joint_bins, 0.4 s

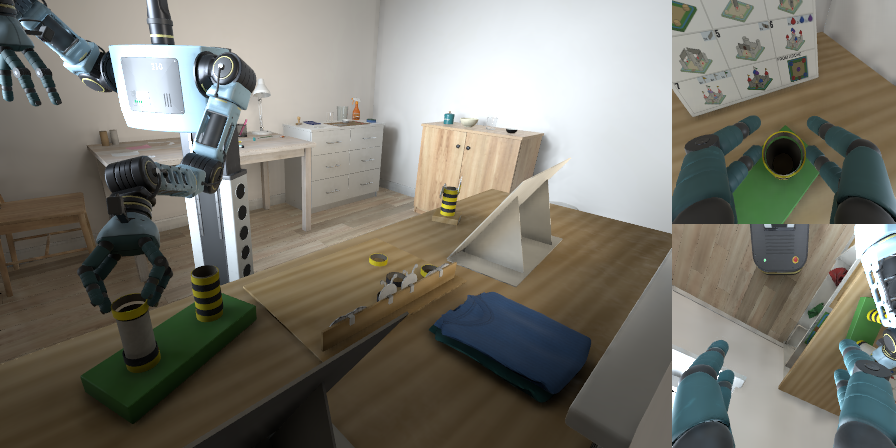R joints 130 1 -114 68 -45 88 147, 474 29 425, 0 0 -100, 0 100 0, 112, tips 19 -66 131, 19 66 131, -19 66 131, -19 -66 131. L joints 25 -8 18 88 -31 -59 108, 636 395 166, 64 45 -62, 58 -82 0, 47, tips 19 31 131, 19 -32 131, -19 -32 131, -19 32 131. Torso joints 740. Base. Camera 959 823 478, -88 -28 -39, -32 95 3

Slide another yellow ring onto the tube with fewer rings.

128 128 128 128 128 128 128 255 128 128 128 128 128 128 128 128 128 128 128 128 121 133 128 102 124 156 147 108 128 128 128 128 128 128 128 128 128 128 128 128 128 128 128 128
